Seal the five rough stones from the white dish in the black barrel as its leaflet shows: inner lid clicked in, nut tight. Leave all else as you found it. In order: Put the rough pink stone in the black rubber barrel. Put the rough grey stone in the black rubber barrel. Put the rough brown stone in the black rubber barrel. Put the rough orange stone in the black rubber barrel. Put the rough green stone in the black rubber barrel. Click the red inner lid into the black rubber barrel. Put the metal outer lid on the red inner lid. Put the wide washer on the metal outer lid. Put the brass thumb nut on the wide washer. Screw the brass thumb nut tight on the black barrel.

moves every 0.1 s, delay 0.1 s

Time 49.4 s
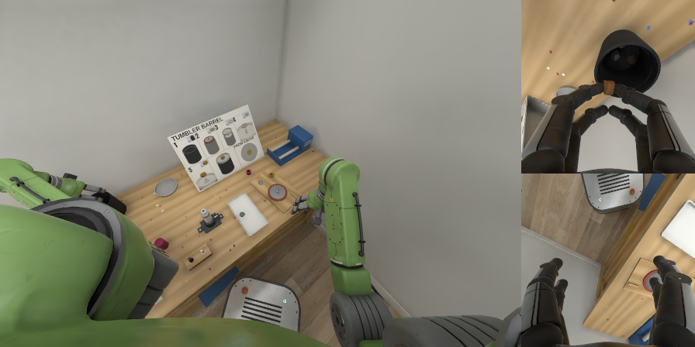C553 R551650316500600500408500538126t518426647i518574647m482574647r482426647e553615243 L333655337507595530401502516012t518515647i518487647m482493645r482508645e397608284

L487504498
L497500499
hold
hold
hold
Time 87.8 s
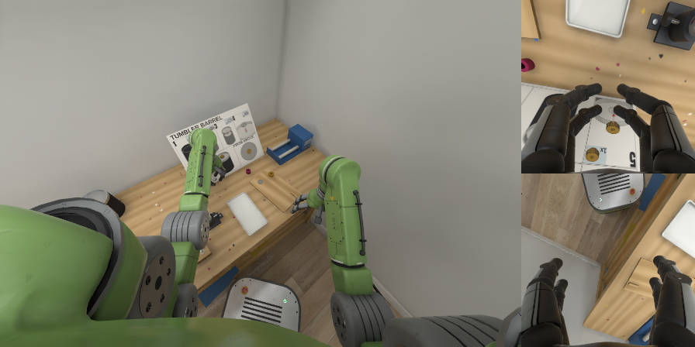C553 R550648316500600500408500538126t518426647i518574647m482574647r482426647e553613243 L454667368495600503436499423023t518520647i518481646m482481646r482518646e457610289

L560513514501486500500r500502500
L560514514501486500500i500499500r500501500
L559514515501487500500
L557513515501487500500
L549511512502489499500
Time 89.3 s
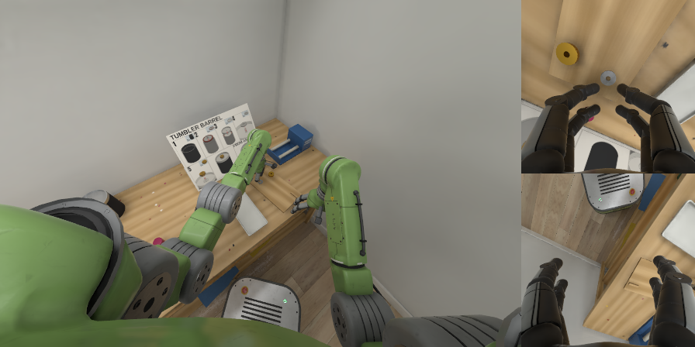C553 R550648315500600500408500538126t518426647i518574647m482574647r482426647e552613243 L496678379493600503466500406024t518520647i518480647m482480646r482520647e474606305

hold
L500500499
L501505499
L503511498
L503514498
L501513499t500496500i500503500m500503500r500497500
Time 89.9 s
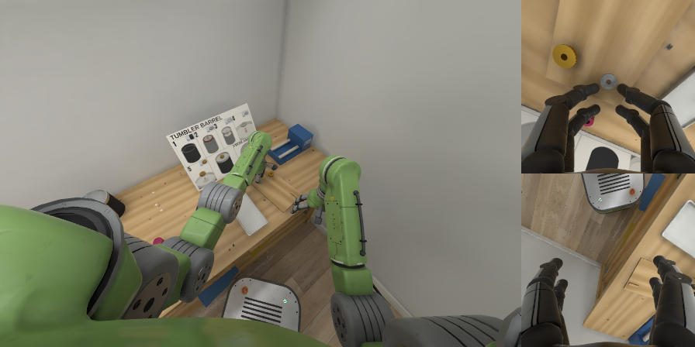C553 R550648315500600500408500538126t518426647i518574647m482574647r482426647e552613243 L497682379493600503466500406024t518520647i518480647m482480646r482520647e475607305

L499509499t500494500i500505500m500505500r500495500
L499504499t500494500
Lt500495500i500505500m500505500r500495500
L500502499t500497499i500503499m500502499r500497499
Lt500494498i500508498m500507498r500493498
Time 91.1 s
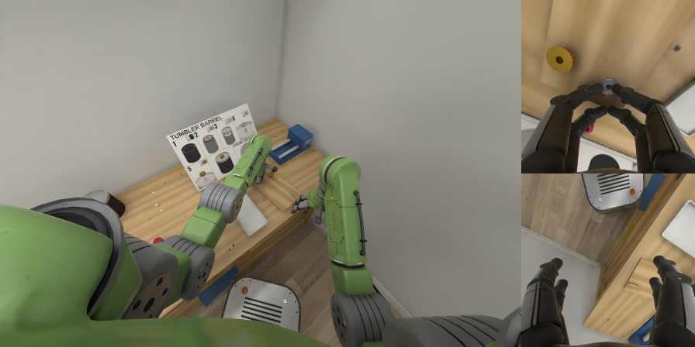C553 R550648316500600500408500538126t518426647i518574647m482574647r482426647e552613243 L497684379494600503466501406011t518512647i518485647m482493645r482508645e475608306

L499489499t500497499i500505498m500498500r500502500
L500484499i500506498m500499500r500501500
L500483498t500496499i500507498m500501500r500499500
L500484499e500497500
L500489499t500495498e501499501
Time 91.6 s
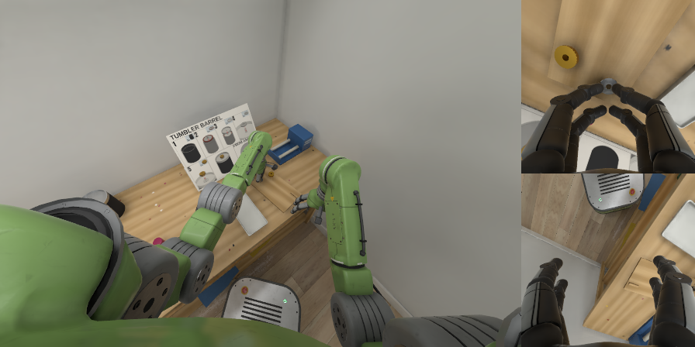C553 R550648315500600500408500538126t518426647i518574647m482574647r482426647e552613243 L497678379493600503466501406011t518512647i518486647m482492645r482509645e475606305

Lt500496498e501500501
Li500505498m500499500r500501500
Lt500497499i500504499m500498501r500502501
L498499499t500498499m500497501r500503501
L489497496500498500500t500497499i500504498m500499500r500501500
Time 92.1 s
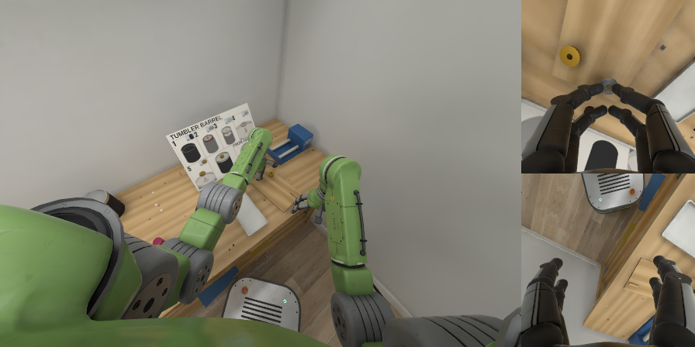C553 R550648315500600500408500538126t518426647i518574647m482574647r482426647e552613243 L497676379493600503466500406011t518512647i518486647m482491645r482509645e475606304

L478495493500495500500
L463493489500491500500
L450491485500487500500t500496499i500506498m500501500r500499500
L443489483500486500500t500495498m500502499r500498499
L441489482500486500500i500507497
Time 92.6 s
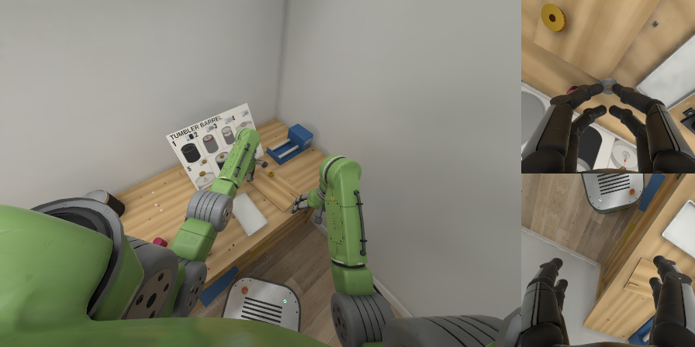C553 R550648315500600500408500538126t518426647i518574647m482574647r482426647e552613243 L479673374493600502480501402011t518512647i518486647m482491645r482509645e465607295

L441489483499485501500t500496498
L441489483499485501500i500506497
L441489483499485501500e481500487
L441490483499485501500
L441489483500486501500
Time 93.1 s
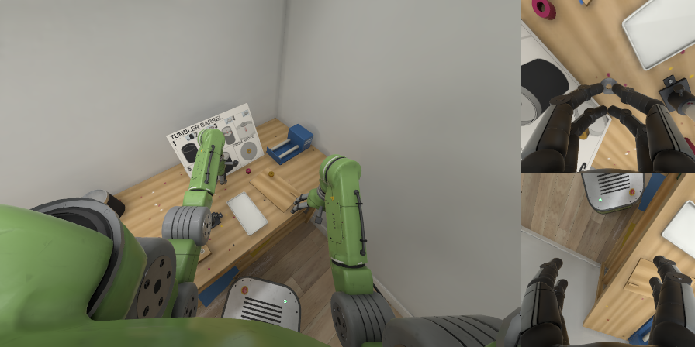C553 R550648316500600500408500538126t518426647i518574647m482574647r482426647e553613243 L447667365493600500508501400011t518512647i518486646m482492644r482508644e454606287

L441489482500486500500
L441489482499485500500
L441489483499485501500
L441489483500485501500
L442489483500486501500
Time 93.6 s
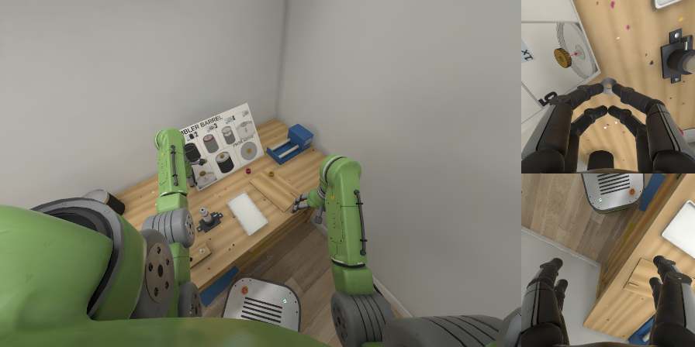C553 R550648316500600500408500538126t518426647i518574647m482574647r482426647e553613243 L415661356494600498534500406011t518512647i518486646m482492644r482508644e445604284

L442489483500486501500
L441489483500485501500
L441489483500485501500
L442490482500486501500
L442490482500486501500
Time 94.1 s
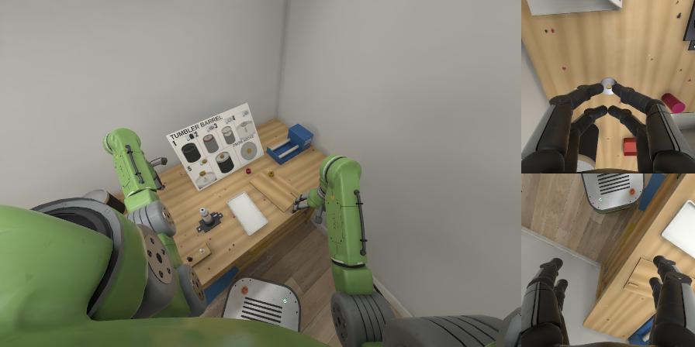C553 R550648316500600500408500538126t518426647i518574647m482574647r482426647e553613243 L384656347495600496558500419011t518512647i518486646m482492644r482508644e431599287

L442489483500486501500
L442489483500486501500
L441489483500485501500
L442490483500485501500
L442491483501486502500
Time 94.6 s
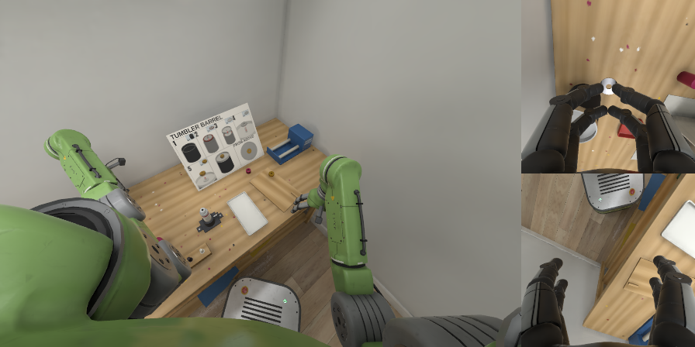C553 R551648316500600500408500538126t518426647i518574647m482574647r482426647e553613243 L352651337497600494578499438011t518512647i518486646m482492644r482508644e411591291

L445493484501487502500
L451495486500488501500
L466499490500491501500
L483504495501495502500
L494504498
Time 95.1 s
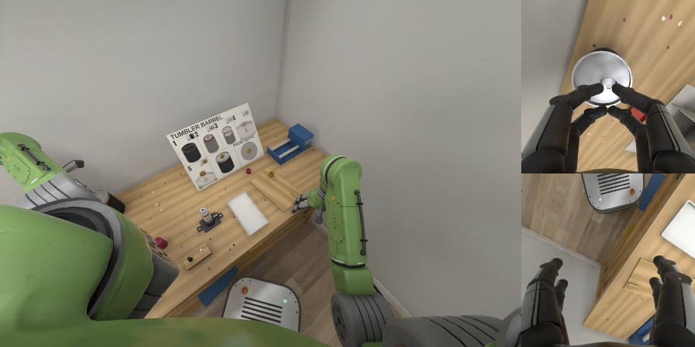C553 R551648316500600500408500538126t518426647i518574647m482574647r482426647e554613243 L328650330498600493589499455011t518512647i518486646m482492644r482508644e395583293

L498501500
hold
hold
hold
hold
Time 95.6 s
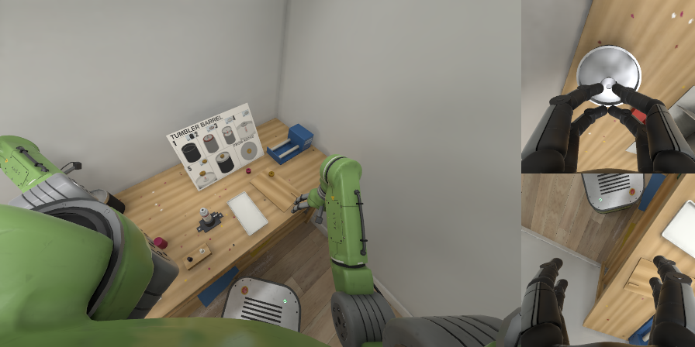C553 R551648316500600500408500538126t518426647i518574647m482574647r482426647e553613243 L326651330497600494590500456011t518512647i518486646m482492644r482508644e394583293

hold
L503498498
hold
hold
hold
hold
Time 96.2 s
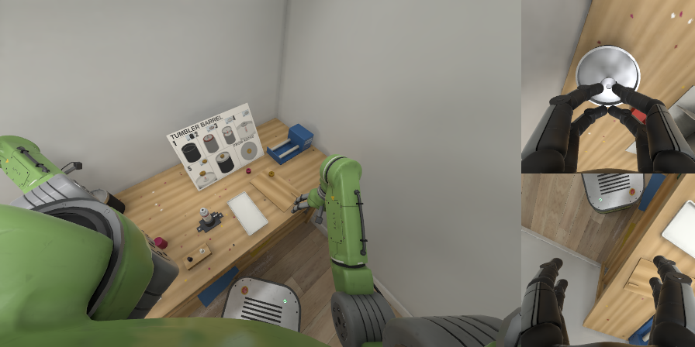C553 R551648316500600500408500538126t518426647i518574647m482574647r482426647e553613243 L327651330497600494590501456011t518512647i518486646m482492644r482508644e395584293

L501499500
L501500501e498503502
Re500499501 L501503501e498508502
L501506500
L501505499
L501503498
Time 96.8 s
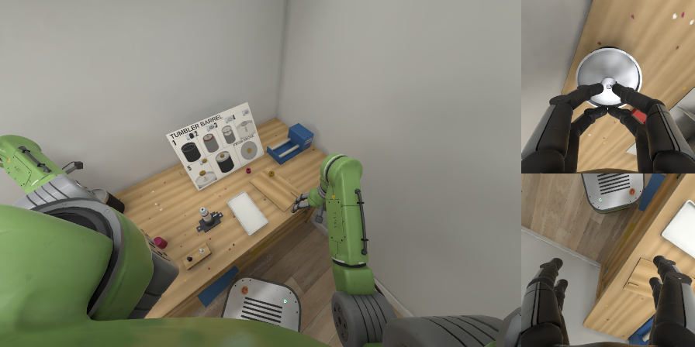C553 R551647316500600500408500538126t518426647i518574647m482574647r482426647e553612243 L327652331497600494590500456011t518512647i518486646m482492644r482508644e395585293

hold
hold
L501499499
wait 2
L501502499
L501505499
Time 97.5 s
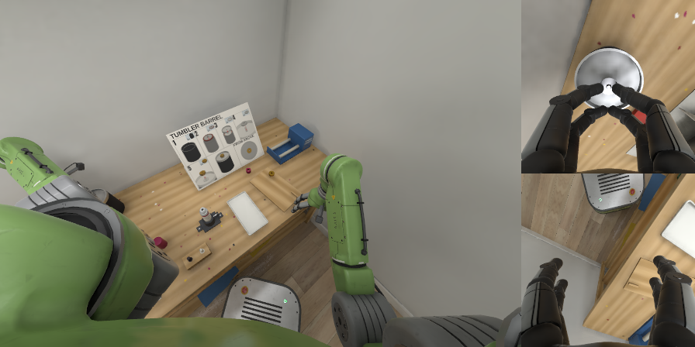C553 R551647316500600500408500538126t518426647i518574647m482574647r482426647e553612243 L327653331497600494590501456011t518512647i518486646m482492644r482508644e395586293

L501507499
L501506499i500507498
L501504498t500498499i500504499m500497501r500503501
Lt500504500i500498500m500491502r500509502
Lt500508500i500494500m500488502r500512502
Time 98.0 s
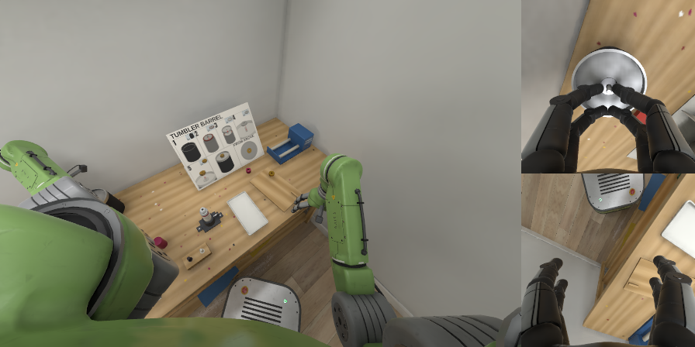C553 R551647316500600500408500538126t518426647i518574647m482574647r482426647e553612243 L327657331497600494590500456011t518513647i518486646m482491644r482509644e394587293

L501497499t500508501i500493501m500489502r500511502
L501492499t500505500
L501486499
L501483499i500499500m500499500r500501500
L501483498
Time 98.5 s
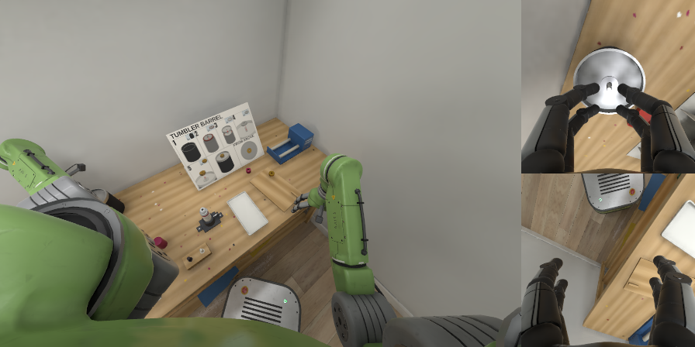C553 R551647316500600500408500538126t518426647i518574647m482574647r482426647e553612243 L327653331496600494590501456025t518521647i518480647m482479647r482521647e395585293

L501489498
hold
L501499499
hold
L503498499
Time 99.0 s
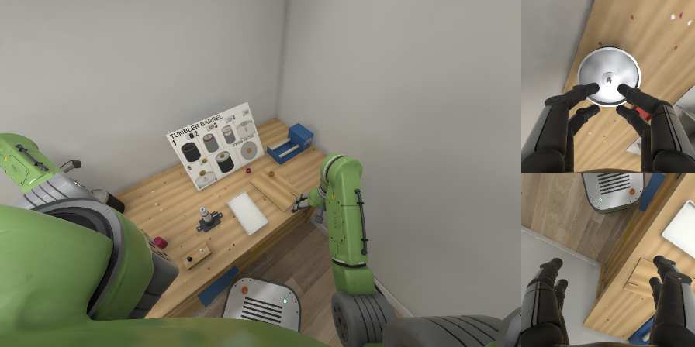C553 R551647316500600500408500538126t518426647i518574647m482574647r482426647e553612243 L327650331497600494590501456026t518521646i518479647m482479647r482521647e395583293

L512495501500501500500e508508500
L523493505500503500500e516516499
L539496510500505500500e527525499
L552499514501507499500e535526498
L559503516500507499500e538522497
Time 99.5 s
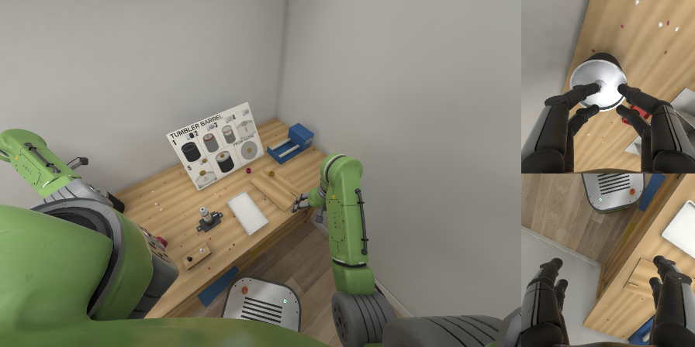C553 R551647316500600500408500538126t518426647i518574647m482574647r482426647e554611243 L339648334496600495587501451026t518521646i518479647m482479647r482521647e406593292

L561505517500507499500
L561507517500508498500
L561507517500508498500
L561507517500507498500
L561508517500507499500
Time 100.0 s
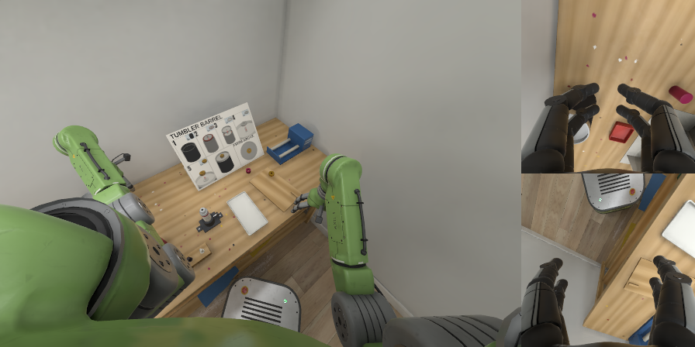C553 R551647316500600500408500538126t518426647i518574647m482574647r482426647e553612243 L370651344495600496579501439026t518521646i518479647m482479647r482521647e426601289

L561508517500508499500
L561508517500508498500
L561509517501508498500
L561509517501507499500e523508498
L561509517500507499500e522507500
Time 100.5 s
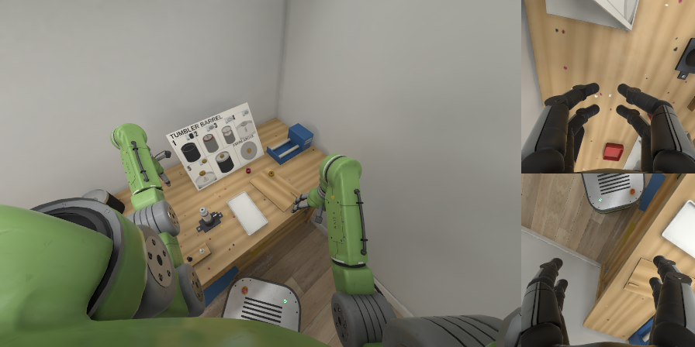C553 R550647316500600500408500538126t518426647i518574647m482574647r482426647e553612243 L402656354496600498570501429026t518521646i518479647m482479647r482521647e441604287

L561509516500508498500e520504502
L561509517500508498500e519503504
L560510517501508499500e518503506
L560510517501507499500e518503508
L560509516501507498500e517502510
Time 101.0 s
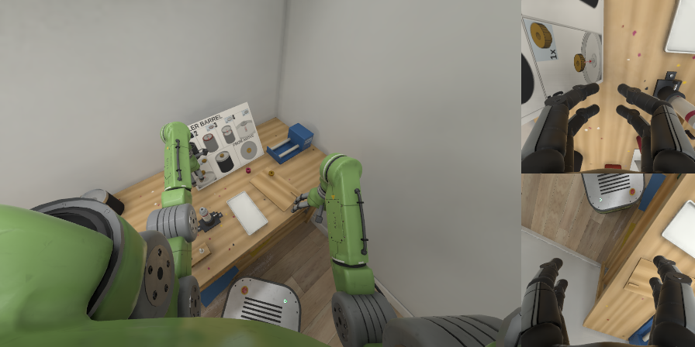C553 R550647316500600500408500538126t518426647i518574647m482574647r482426647e553612243 L434661364496600498559501419026t518521646i518479647m482479647r482521647e451606290

L560509516501508498500e518502513
L559510516500508499500
L559509517501508499500
L560509517501507498500
L559510517501507498500
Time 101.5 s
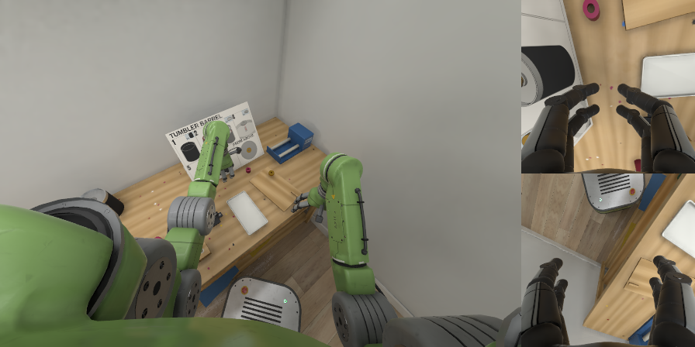C553 R550646315500600500408500538126t518426647i518574647m482574647r482426647e553611243 L466666373497600499547500412026t518521646i518479647m482479647r482521647e462605298

L559510517501508499500
L559510517501508499500
L559509517501508499500
L558509517502507498500
L554508516502507498500
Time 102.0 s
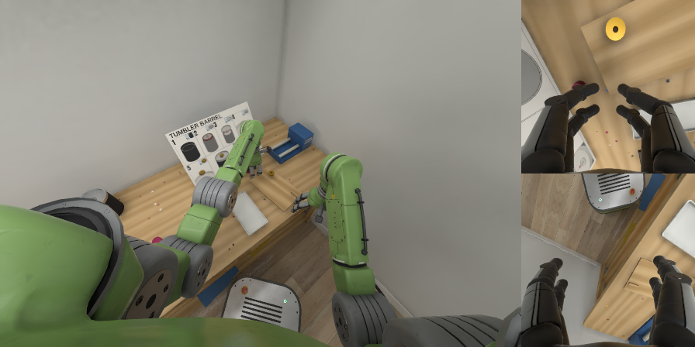C553 R550646315500600500408500538126t518426647i518574647m482574647r482426647e552611243 L498672383498600499534500406026t518521646i518479647m482479647r482521647e477601312

L543506512501506499500
L530504508501504499500
L515502504
hold
hold
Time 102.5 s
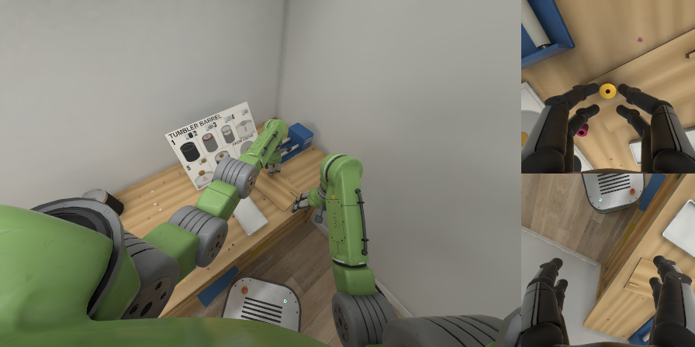C553 R550646315500600500408500538126t518426647i518574647m482574647r482426647e552611243 L515675388499600500528500404026t518521646i518479647m482479647r482521647e485596318

hold
hold
hold
L499500500
L498500499
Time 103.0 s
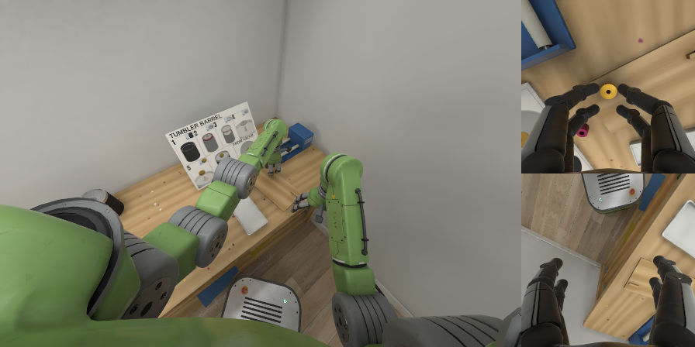C553 R550646315500600500408500538126t518426647i518574647m482574647r482426647e552611243 L515675388499600500528500404026t518521646i518479647m482479647r482521647e485596318

L498499499
hold
hold
hold
L500506498
L501513498500500499500
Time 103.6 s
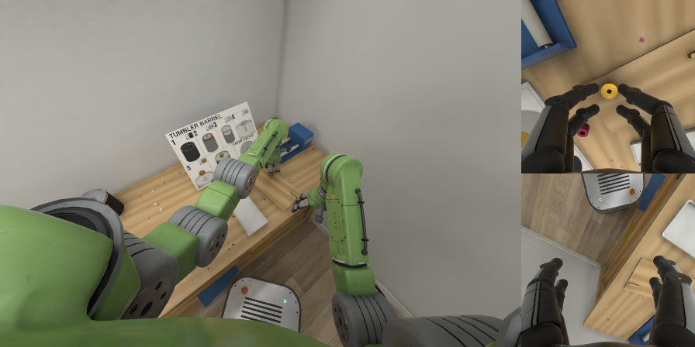C553 R550646315500600500408500538126t518426647i518574647m482574647r482426647e552611243 L515675388499600500528500404026t518521646i518479647m482479647r482521647e485597319

L501516499
L500514499t500497500i500503500m500503500r500497500
L500509499t500492500i500505500m500508500r500495500
L499504499t500495500i500505500m500505500r500495500
L500500499t500495500i500506500m500505500r500495500
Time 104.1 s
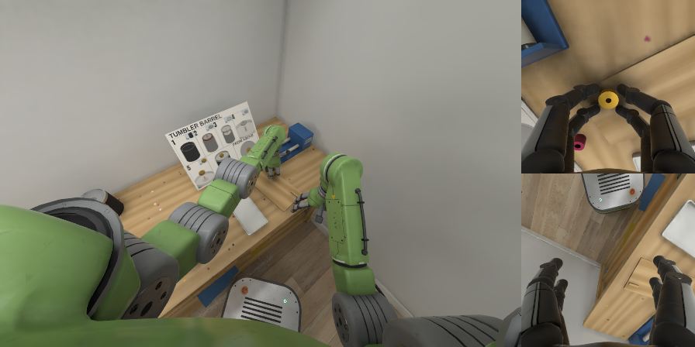C553 R550646315500600500408500538126t518426647i518574647m482574647r482426647e552611243 L515682388500600500528500404018t518516647i518482647m482483647r482518647e485598320

Lt500496500i500506500m500505500r500495500
Lr500495500
L499499499t500496499i500506498m500506498r500494498
Lt500491497i500513495m500513495r500487495
Lt500489495i500515493m500515493r500485493
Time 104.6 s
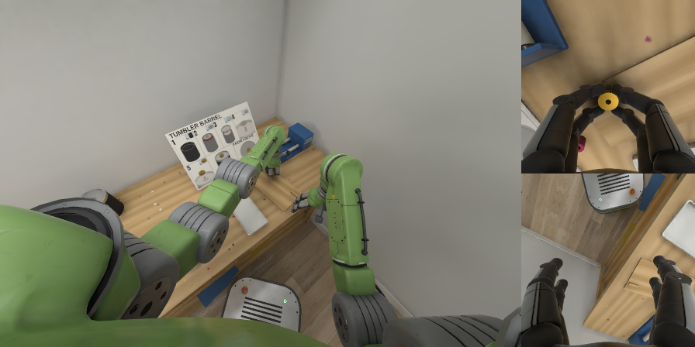C553 R550646315500600500408500538126t518426647i518574647m482574647r482426647e552611243 L515683388500600500528500404005t518511646i518489646m482489646r482511646e485599320

Lt500493496i500511495m500511495r500489495
Lt500495498i500507497m500507497r500493497
Lt500497499i500505498m500505498r500495498
Li500504499m500504499r500496499
Lt499497499
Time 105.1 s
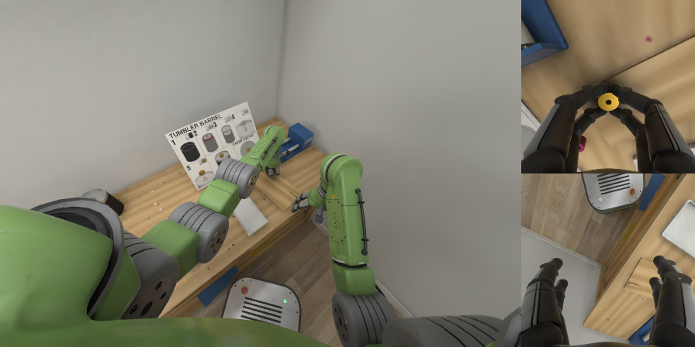C553 R550646315500600500408500538126t518426647i518574647m482574647r482426647e552611243 L515683388500600500528500404001t519509646i518492645m482492645r482510645e485599320

Lt499498499i500503499m500503499r500497499
Lt499499500i500502499m500502499r500498499
Li500501500m500501500r500499500
Lt500499500
Li500500499m500501500r500499500
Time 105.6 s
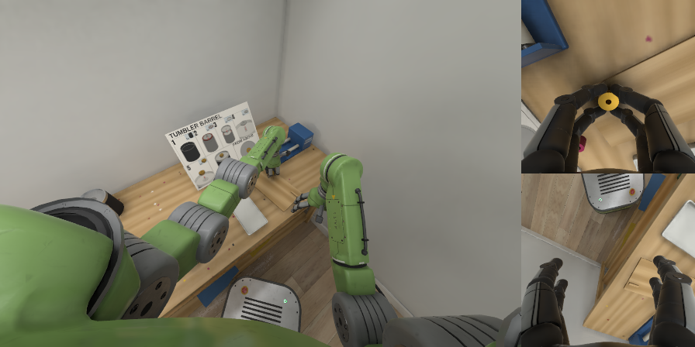C553 R550646315500600500408500538126t518426647i518574647m482574647r482426647e552611243 L515683388500600500528500404003t518510646i518491646m482490646r482511646e485599320

Lt500500499m500501500r500499500
Li500500499
Lm500500499
Lt500499500i500501500m500501499
L499493498t500497499i500505499m500505498r500495498
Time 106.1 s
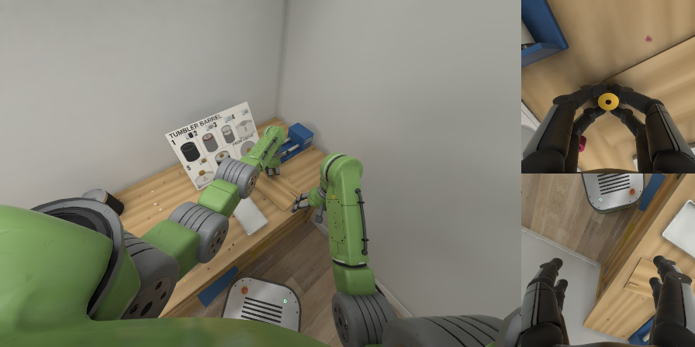C553 R550646315500600500408500538126t518426647i518574647m482574647r482426647e552611243 L515683388500600500528500404004t519510646i518490646m482490646r482511646e485599320

L499484498500499500500t500495499i500507498m500507497r500493497
L494471497500496500500e495503493
L486457496500493500500t499497499i500504498m500504498r500495498e490501490
R499498502 L475450495500491500500t499499499i500502499m500502499r500497499
R499497510 L467450495500490500500m500501500r500498500
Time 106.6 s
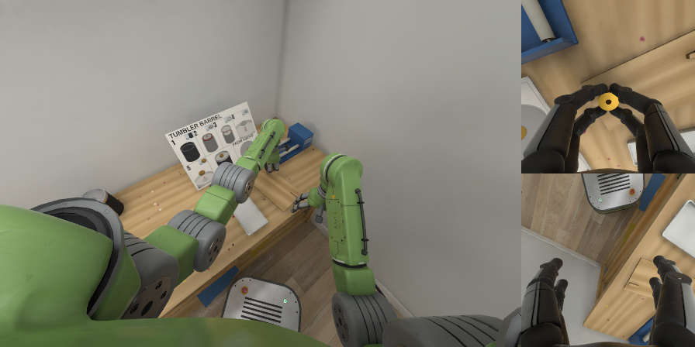C553 R550647315500600500408500538126t518426647i518574647m482574647r482426647e552612243 L511669387500600501534501406002t519509646i518491646m482491645r482510646e480599314

R499496522 L459455493499490500500t500499500i500501500m500501500r500499500
R499491536 L455457494498490500500t500499500
R499489545 L453462493498490501500i500501500e479491494
R499489547 L452465493499489501500i500501500m500501500e479494494
R499489540 L457471493499491501500t499500500r500500499
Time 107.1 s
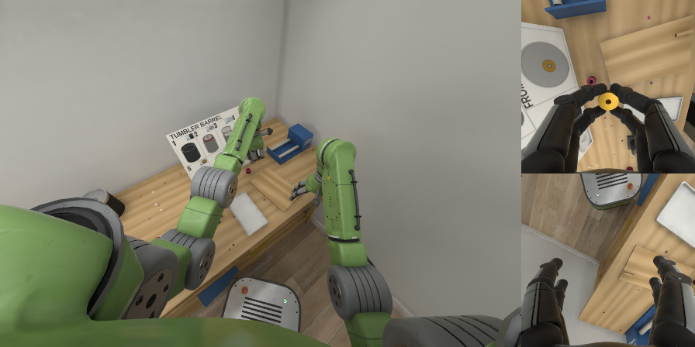C553 R550644333500600499408500538126t518426647i518574647m482574647r482426647e552607263 L489646384501600501551501414003t519510646i518490646m482490646r482510646e469595308

R499491527 L468479495499494500500i500501500
R500495514 L480488495498496500500
R500497505 Li500500499m500500499
L498497498r500500501
L500499499500500501500
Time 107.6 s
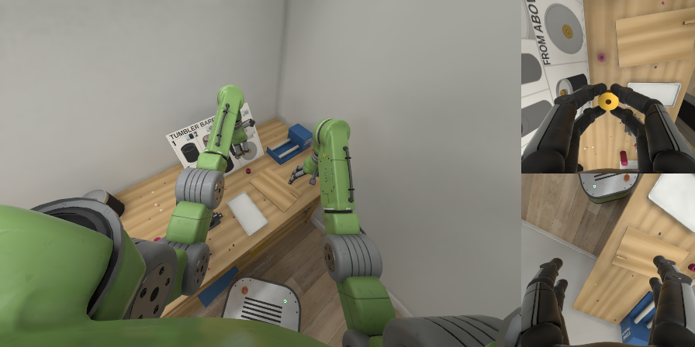C553 R550641343500600500408500538126t518426647i518574647m482574647r482426647e552606271 L477639382501600500558500419004t518510646i518490646m482490646r482511646e465592307

R500500499500500500500
Li500501500m500501500r500499499
hold
B500501504
Lt500499500 B499504516
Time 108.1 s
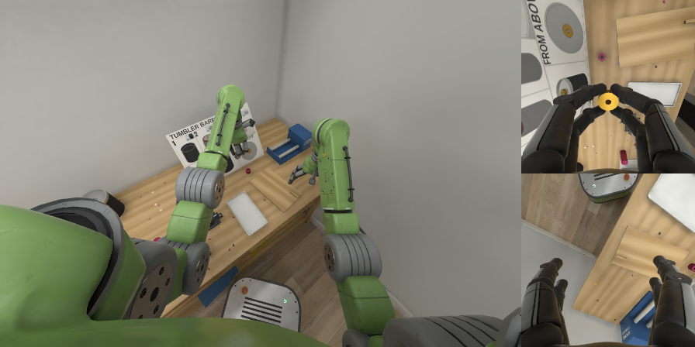C553 R549642343500600500408500538126t518426647i518574647m482574647r482426647e551606271 L477639382500600500558500419004t518510646i518490646m482490646r482511646e465592307

B497507533
B495511548
B494514560
B493515566
Li499500500r500500501 B493515567
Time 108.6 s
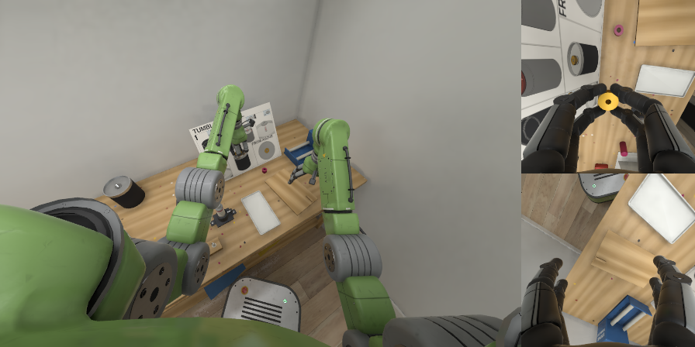C553 R549642343500600500408500538126t518426647i518574647m482574647r482426647e549606272 L477639382500600500558500419004t518510647i518490646m482490646r482511646e461592306

R501499498 Lt500500499 B494514562
B495512553
B496509540
Lr500499499 B497505523
Lt500498499i500503499m500503499r500497498 B499502511
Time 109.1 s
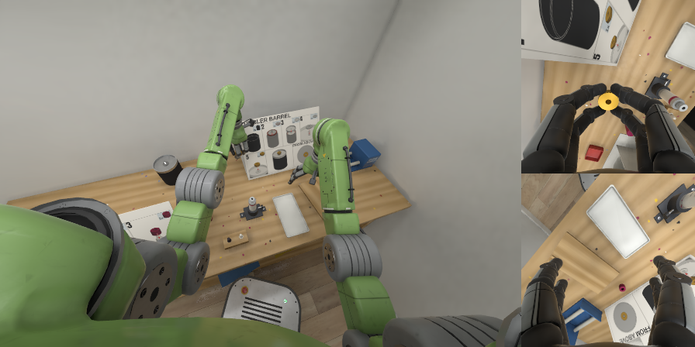C553 R550641343501600500408501538126t518426647i518574647m482574647r482426647e552606271 L477639382501600500558500419004t519510646i518490646m482490646r482511647e465592307

Li500504499m500504499r500496498 B500503514
Lt500497499i500505498m500505498 B500507530
Lt500496499i500505498m500505498r500496498 B500512547
B500515559
Lt499497500i500504499m500504499r500496499 B499517565
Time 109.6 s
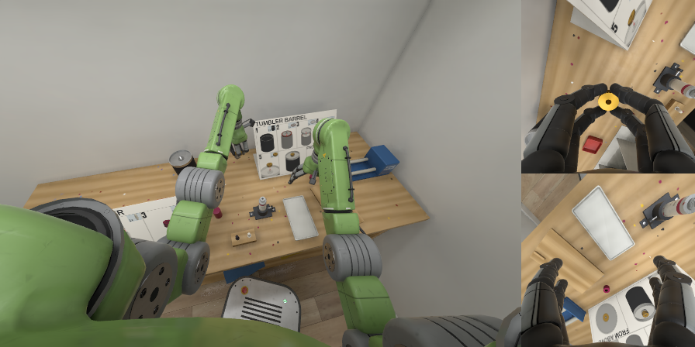C553 R549642343500600500408500538126t518426647i518574647m482574647r482426647e548606272 L476639383499600500558500419002t519509646i518491646m482491646r482510646e460592307

Lt499498500i500503499m500503499r500497499 B499517567
Lt499499499i500502499m500502499r500498499 B499516564
Lt500499499i500501499m500501499r500498499 B499513555
Li500501500m500501500r500499500 B499510542
Lt500499500m500501500 B500506526
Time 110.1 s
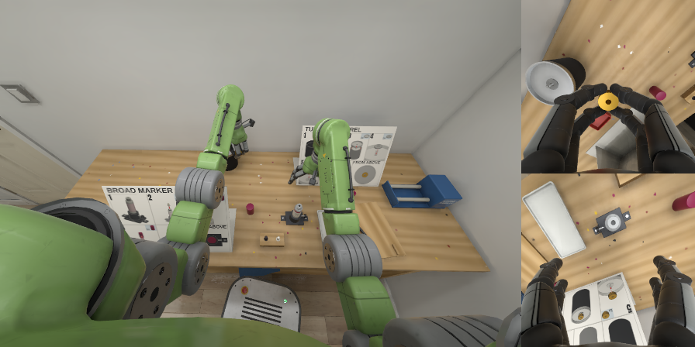C553 R550641343501600500408501538126t518426647i518574647m482574647r482426647e552606271 L477639382501600500558500419003t519510646i518490646m482490646r482510646e465592306

hold
hold
Li500501500m500501500r500499500
Lt499500500
hold
